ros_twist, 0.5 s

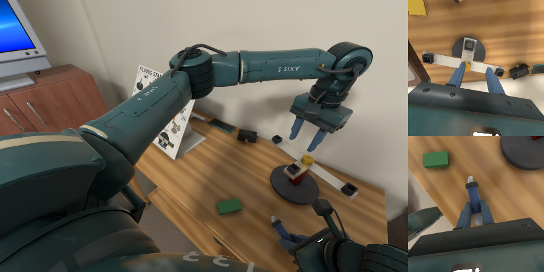R 339 -26 39, 26 43 -87, 87 -49 2, 21. L 531 47 199, 1 0 -100, 36 93 1, 46. Base. Head 39 39. Camera 96 53 494, 60 48 -63, 62 -78 0

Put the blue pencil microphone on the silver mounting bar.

right_twist: {linear: {x: 0.029, y: 0.003, z: 0.183}, angular: {x: -0.46, y: -0.55, z: 0.68}}
right_gripper: {position: 0.000}
left_twist: {linear: {x: -0.129, y: 0.218, z: 0.109}, angular: {x: 0.00, y: 0.00, z: 0.00}}
left_gripper: {position: 0.046}
cmd_vel: {linear: {x: 0.000, y: 0.000}, angular: {z: 0.000}}
head: {pan: 0.00, tilt: 0.00}
